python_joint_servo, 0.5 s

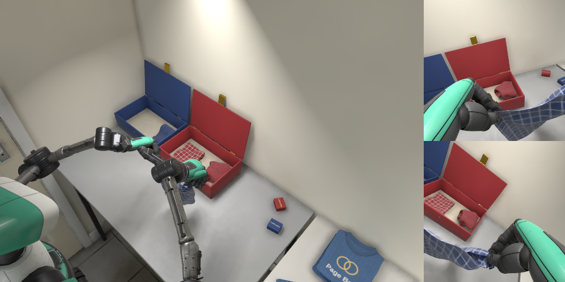R joints 102 42 -72 103 66 -86 58, 566 -106 311, 3 7 -100, 100 3 4, 0, tips 13 41 125, 17 52 126, 4 48 126, -12 47 122, -27 49 109. L joints 70 39 -44 113 49 -81 69, 561 68 278, 13 -43 -89, -99 -10 -9, 0, tips 14 -42 125, 21 -52 126, 4 -50 125, -13 -47 122, -27 -49 110. Torso joints 226. Base. Camera 136 -615 1205, 50 47 -73, 68 -73 -1
right.servo_j([1.776, 0.739, -1.248, 1.796, 1.150, -1.493, 1.007])
right.gripper.move(0.000)
right.move_thumb(0.013, 0.041, 0.125)
right.move_index(0.017, 0.052, 0.126)
right.move_middle(0.004, 0.048, 0.126)
right.move_ring(-0.012, 0.047, 0.122)
right.move_little(-0.027, 0.049, 0.109)
left.servo_j([1.219, 0.684, -0.774, 1.973, 0.859, -1.419, 1.197])
left.gripper.move(0.000)
left.move_thumb(0.014, -0.042, 0.125)
left.move_index(0.021, -0.052, 0.126)
left.move_middle(0.004, -0.050, 0.125)
left.move_ring(-0.013, -0.047, 0.122)
left.move_little(-0.027, -0.049, 0.110)
torso.move(0.226)
base.move(0.000, 0.000, 0.000)

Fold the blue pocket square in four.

right.servo_j([1.613, 0.882, -1.161, 1.901, 1.186, -1.253, 1.142])
right.move_thumb(0.018, 0.066, 0.114)
right.move_index(0.020, 0.036, 0.120)
right.move_middle(0.005, 0.041, 0.122)
right.move_ring(-0.012, 0.048, 0.122)
left.servo_j([1.444, 0.609, -0.885, 1.868, 0.898, -1.616, 0.989])
left.move_thumb(0.017, -0.064, 0.115)
left.move_index(0.020, -0.039, 0.121)
left.move_middle(0.005, -0.045, 0.123)
